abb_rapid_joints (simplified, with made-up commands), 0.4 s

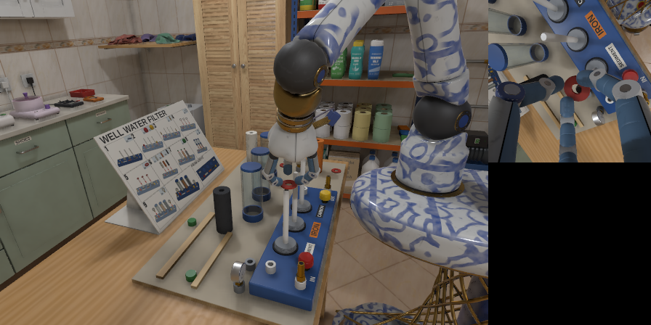R joints -44 19 12 107 -26 72 -43, 349 246 1022, 15 -40 -90, -32 85 -43, 23, tips 0 -16 145, 20 6 147, -20 8 147. Torso joints 541. Base. Camera 215 794 1308, 35 -84 -41, -93 -37 -4
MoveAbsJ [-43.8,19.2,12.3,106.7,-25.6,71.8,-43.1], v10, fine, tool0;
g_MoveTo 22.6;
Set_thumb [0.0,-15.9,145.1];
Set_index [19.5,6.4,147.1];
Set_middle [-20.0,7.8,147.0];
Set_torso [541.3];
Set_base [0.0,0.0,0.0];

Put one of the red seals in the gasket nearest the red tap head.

MoveAbsJ [-43.7,20.2,12.1,108.0,-26.2,68.3,-41.7], v50, fine, tool0;
g_MoveTo 7.6;
Set_thumb [0.0,-15.2,145.1];
Set_index [10.7,5.9,144.3];
Set_middle [-12.2,6.5,144.1];
Set_base [0.2,-0.1,0.0];
